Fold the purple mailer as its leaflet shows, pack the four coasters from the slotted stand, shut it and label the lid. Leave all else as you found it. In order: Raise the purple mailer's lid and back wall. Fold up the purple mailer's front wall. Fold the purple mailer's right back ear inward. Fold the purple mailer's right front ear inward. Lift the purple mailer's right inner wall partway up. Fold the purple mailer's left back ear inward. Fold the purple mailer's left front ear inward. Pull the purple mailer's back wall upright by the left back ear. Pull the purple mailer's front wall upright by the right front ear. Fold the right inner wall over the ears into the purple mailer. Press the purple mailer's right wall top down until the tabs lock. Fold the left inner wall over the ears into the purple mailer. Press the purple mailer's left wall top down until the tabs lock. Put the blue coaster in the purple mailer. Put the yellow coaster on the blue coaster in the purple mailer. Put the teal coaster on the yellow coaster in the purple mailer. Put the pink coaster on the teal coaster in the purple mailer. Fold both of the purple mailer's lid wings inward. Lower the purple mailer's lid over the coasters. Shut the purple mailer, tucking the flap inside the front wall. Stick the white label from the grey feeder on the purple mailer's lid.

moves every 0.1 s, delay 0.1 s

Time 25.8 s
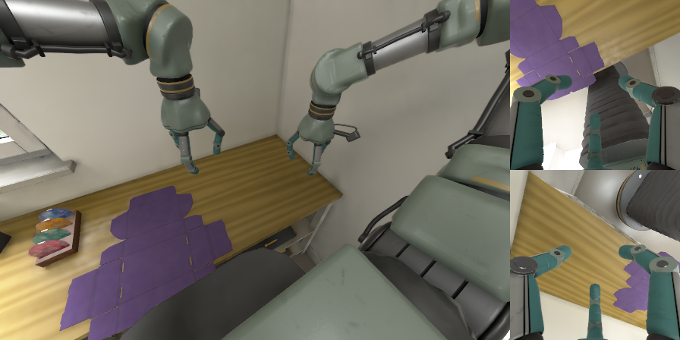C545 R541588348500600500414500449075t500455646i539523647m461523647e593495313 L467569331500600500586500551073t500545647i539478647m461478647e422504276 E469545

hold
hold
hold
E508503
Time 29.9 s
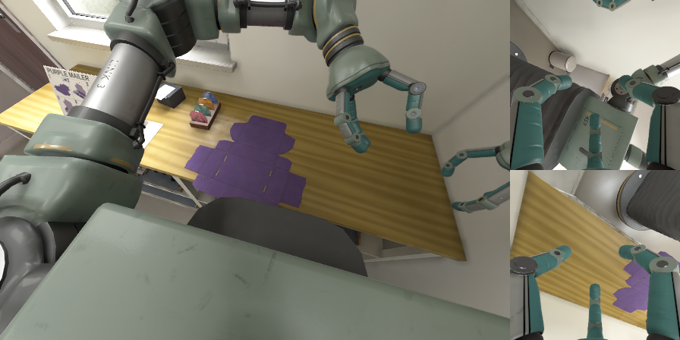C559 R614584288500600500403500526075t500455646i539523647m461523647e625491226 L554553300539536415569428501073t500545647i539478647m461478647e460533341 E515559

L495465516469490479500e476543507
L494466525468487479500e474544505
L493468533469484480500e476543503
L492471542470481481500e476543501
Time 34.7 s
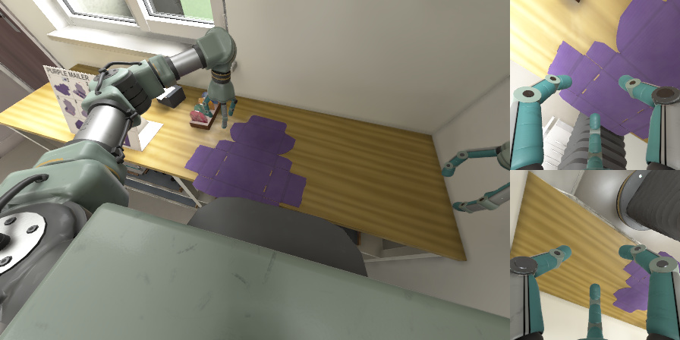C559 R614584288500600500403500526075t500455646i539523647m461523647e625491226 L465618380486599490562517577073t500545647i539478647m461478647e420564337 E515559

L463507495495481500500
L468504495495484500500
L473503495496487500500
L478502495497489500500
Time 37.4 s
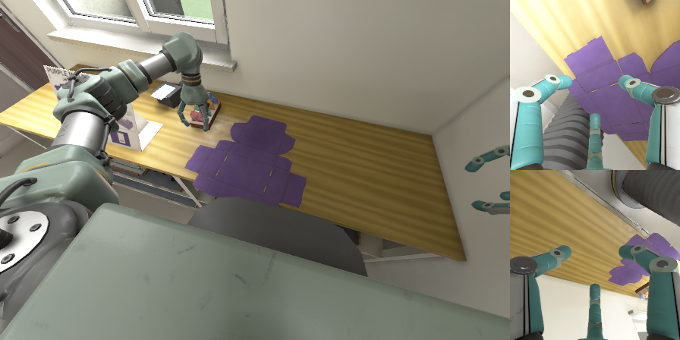C559 R619578287483596523405478522075t500455646i539523647m461523647e636513203 L446622377492597477534524591073t500545647i539478647m461478647e410564333 E515559

R494495507512493509500e516551491
R491495511513491508500e516555497
R487494514513489508500e516559505
R483495518514487508500e515561514
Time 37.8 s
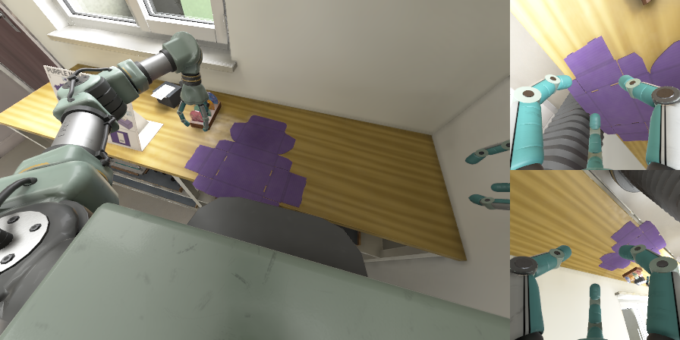C559 R616576290472590534406467510075t500455646i539523647m461523647e640526200 L446622377492597477534524591073t500545647i539478647m461478647e410564333 E515559

R480496523513485508500e513561524
R477501528512483507500e512562537
R474507532510481506500e509560549
R471515537507480505500e505556557
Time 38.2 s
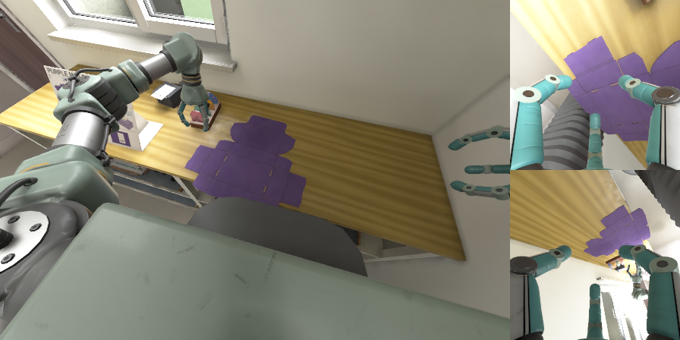C559 R609576299457581540410458488075t500455646i539523647m461523647e645546207 L446622377492597477534524591073t500545647i539478647m461478647e410564333 E515559

R468524540504480504500e499550567
R464531541500479502500e494543572
R460538541498479500500e488538573
R455542538496478498500e482533575
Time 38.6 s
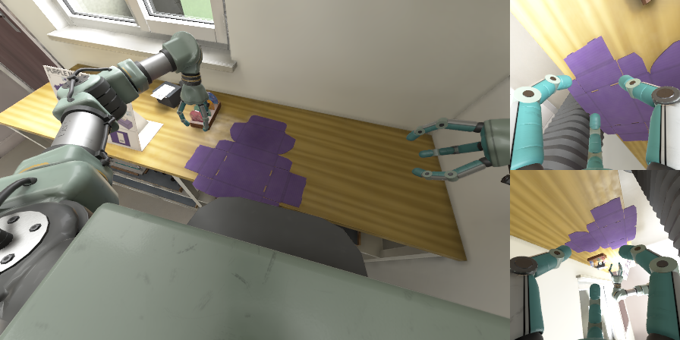C559 R598584312444577531418455464075t500455646i539523647m461523647e645564227 L446622377491597477534524591073t500545647i539478647m461478647e410564332 E515559

R452543536495478496500e477527575
R450541533494477494500e473520573
R449539529495476492500e469513571
R449536525496476491500e466509567
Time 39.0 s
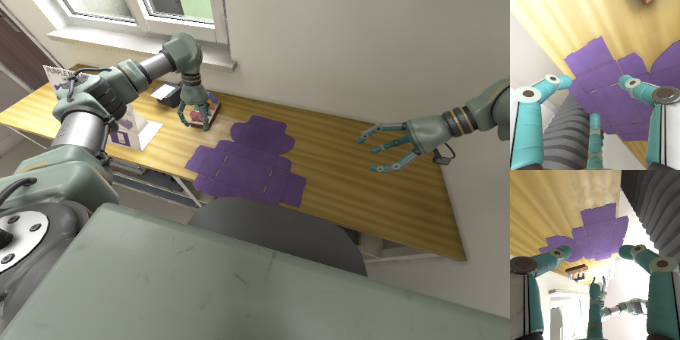C559 R579601325443582507430455444075t500455646i539523647m461523647e636575258 L446622377492597477534524591073t500545647i539478647m461478647e410564332 E515559

R451532521497477489500e463504564
R454528518497478488500e462500559
R458524516498478487500e461495555
R462521514498479487500
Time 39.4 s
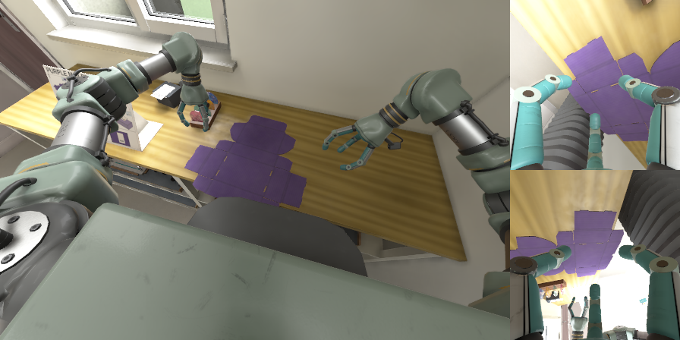C559 R564612332455589489443461428075t500455646i539523647m461523647e624575278 L446622377492597477534524591073t500545647i539478647m461478647e410564332 E515559

R466518511499481487500
R471515510500482487500e463492538
R476511508501484487500e466490533
R480509507501485488500e469489528
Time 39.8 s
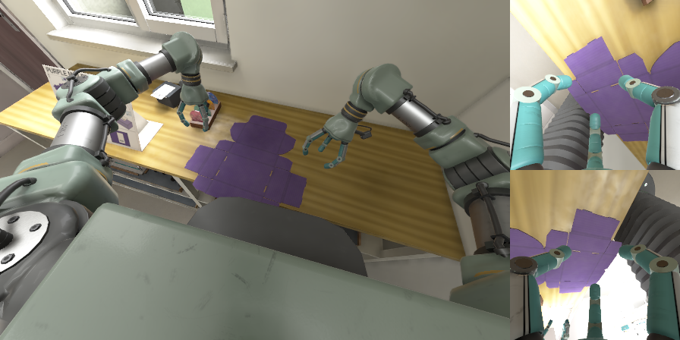C559 R553619336473594479455469416075t500455646i539523647m461523647e611572292 L446622377492597477534524591073t500545647i539478647m461478647e410564332 E515559

R483507506501488490500e472492523
R487505505501490491500e476491519
R490503504501492493500e479495515
R493501503501493494500e483495512
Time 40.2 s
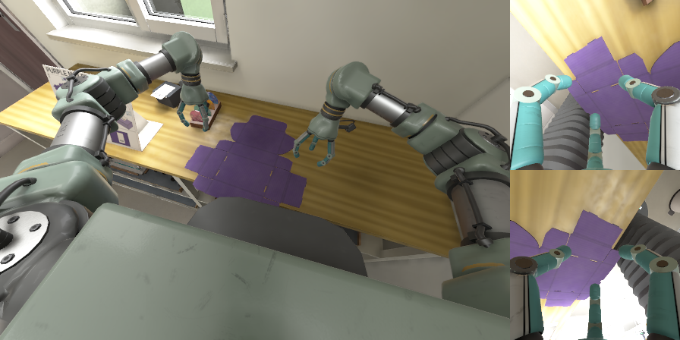C559 R549621338487597477463474411075t500455646i539523647m461523647e603569299 L446622377492597477534524591073t500545647i539478647m461478647e410564332 E515559

R496501501500495496500
hold
hold
hold
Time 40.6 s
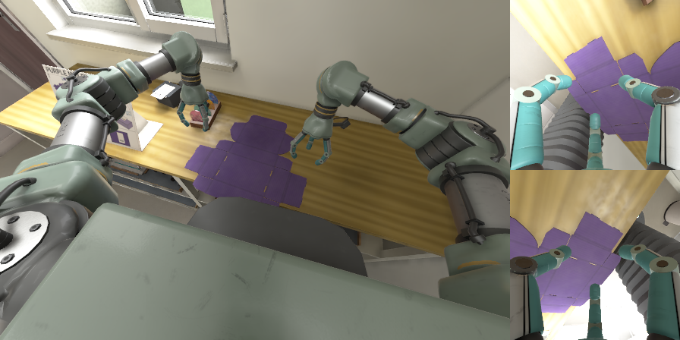C559 R548622339492597477466475409075t500455646i539523647m461523647e601568301 L446622377492597477534524591073t500545647i539478647m461478647e410564332 E515559

hold
hold
hold
R502499498
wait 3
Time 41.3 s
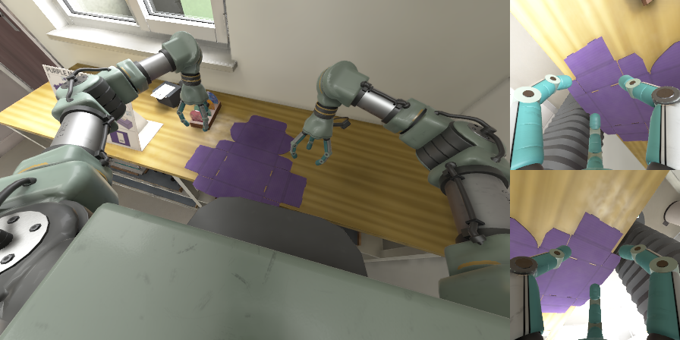C559 R548622339492597477466475409075t500455646i539523647m461523647e601568300 L446622377492597477534524591073t500545647i539478647m461478647e410564332 E515559

hold
R500514498 L501514497
R499530496 L500530495
R498543495 L500543494
R498545495501500500500 L500545494
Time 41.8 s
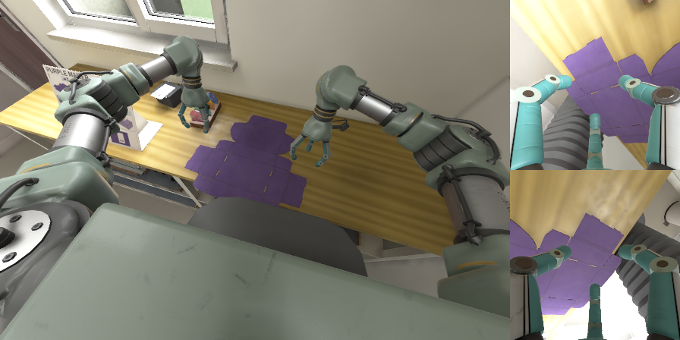C559 R548628338491597477466475409075t500455646i539523647m461523647e600574299 L446628376492597477534524591073t500545647i539478647m461478647e411569331 E515559

R499545495 L501545494
R499545495 L501544493
R499545495 L501544494
R499543495 L501543494
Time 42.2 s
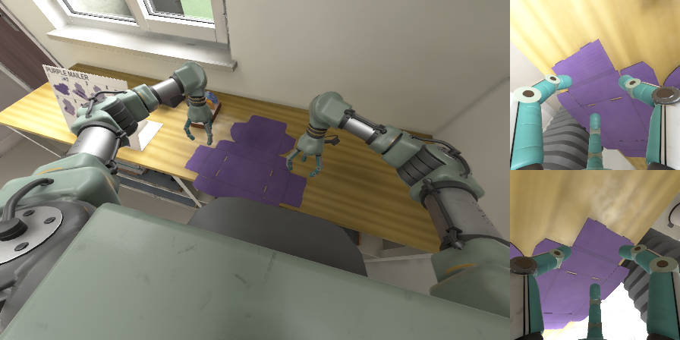C559 R547644337492597477466476409075t500455646i539523647m461523647e597585296 L446644374492597477534525591073t500545647i539478647m461478647e413578329 E515559

R499535495 L501535494
R499525496 L501525495
R500518497 L501517495
R500515496 L502514494
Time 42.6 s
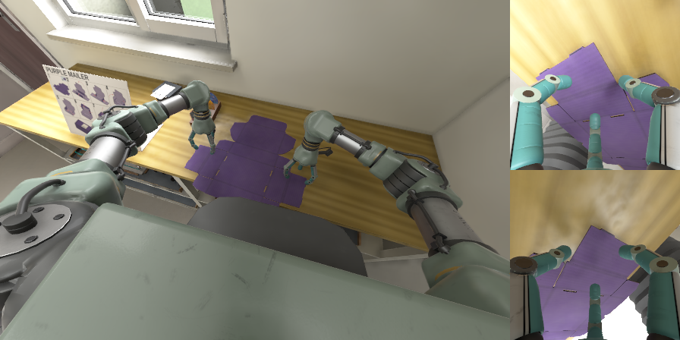C559 R546656336492597477466476409075t500455646i539523647m461523647e595592294 L446656373492597477534524591073t500545647i539478647m461478647e415585327 E515559

R499509492 L504509489
R497504487 L508503486
R502500482500501500500 L514501485500501500500
R509500480500503500500 L519500488499502500500
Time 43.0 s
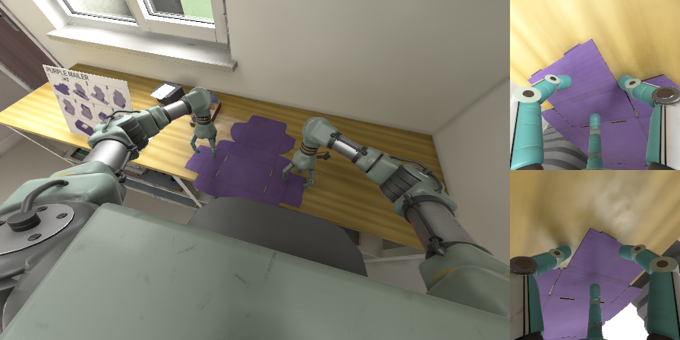C559 R546659334492597478466477409075t500455646i539523647m461523647e596594292 L448659370492597478534523591073t500545647i539478647m461478647e414586326 E515559

R516500480500504500500 L522500491499504500500
R518500480499504500500t500501501 L524500492499505500500
R518500480499504500500 L525500492499505500500
R517500479499504500500e517504483 L525500492499504500500t500502500
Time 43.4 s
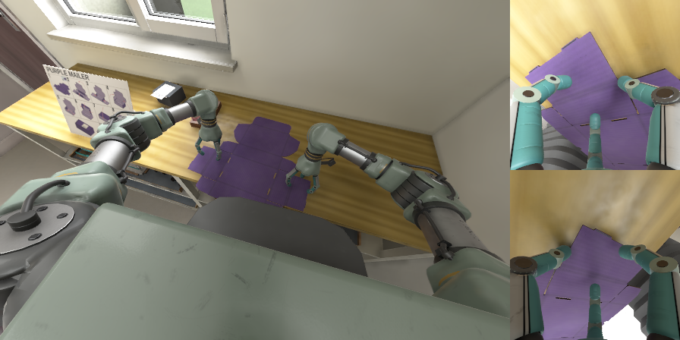C559 R550659328491597479462477410074t500455647i539523647m461523647e603595287 L454659368491597478537523590072t500543646i539478647m461478647e417587327 E515559

R517500479499504500500 L525500492499504500500
R517500479499504500500t500499500 L524500492499504500500t500503501
R517500480499504500500 L525500493499505500500
R517500480499505500500 L525500492499505500500t500504501
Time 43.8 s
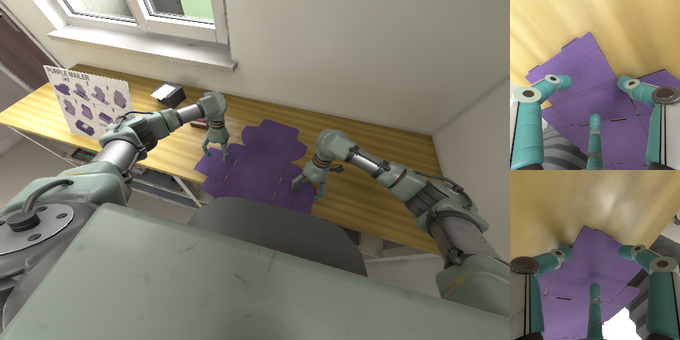C559 R556660321490597479458477412074t500456647i539523647m461523647e610596281 L462660366490597479541523588072t500543646i539478647m461478647e421588329 E515559

R517500481500505500500t500499500 L525500492499505500500
R516500482500504500500 L524500492499505500500
R512500486t500498500 L517500494t500505501
R506500492499501501500
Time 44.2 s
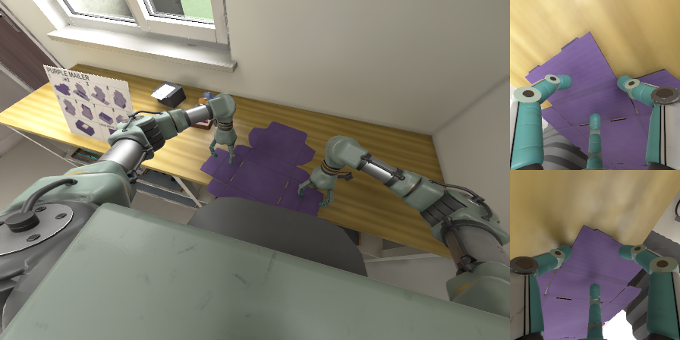C559 R561660315489597480454477414074t500455647i539523647m461523647e616595275 L470660365489597479546524586072t500544647i539478647m461478647e426589330 E515559

hold
Lt500505500
hold
R501498500499501500500t500494501i504502500m496502500 L501499498t500498500i496502500m504502500
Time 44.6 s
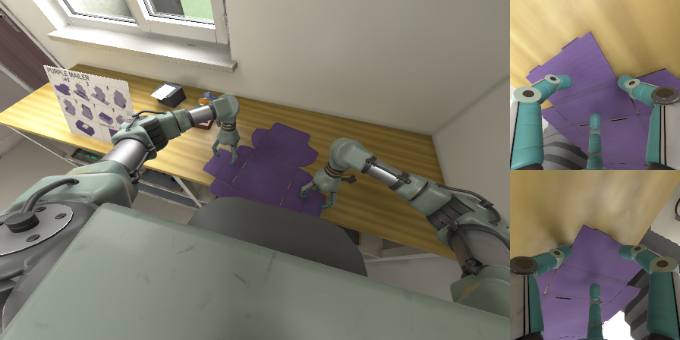C559 R562660314489597480454477414075t500455646i539523647m461523647e616595274 L471660364489597479546524585073t500544647i539478647m461478647e426589330 E515559

R504490508499503501500t500484500i511506500m489506500 L502491497t500489501i489506500m511506500
R507480518498506502500t500476499i517510500m483510500 L503482494
R508477526498511505500t500474498i518510500m482510500 L504478487502500499500t500488500i489506500m511506500
R507480527497516507500t500488499i512507499m488507499 L504482479504500498500t500486499i489506499m511506499
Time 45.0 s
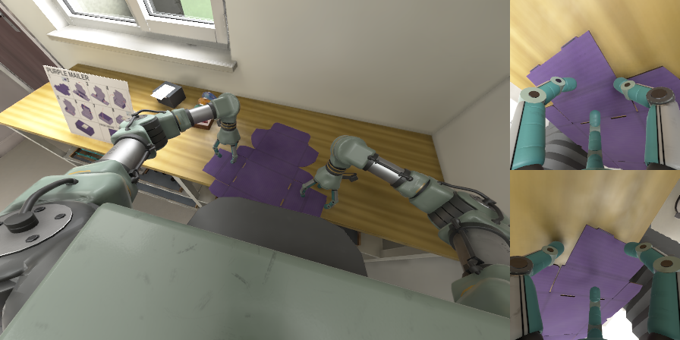C559 R563656318486597479450475417107t500435646i552530647m448530647e616592276 L472657363489597479547524585052t500534647i529483647m471483647e424587330 E515559

R506487526497520508500t500497500 L506489469505499497500t500486500i489506500m511507500
R505490526497521508500t500502501 L507493464505499497500t500487500i489506500m511506500
R504493525497521509500 L509497459505499497500t500498499i497502499m503502499
R504494526497521509500 L509499457506499497500t500490496i487507494m513507494
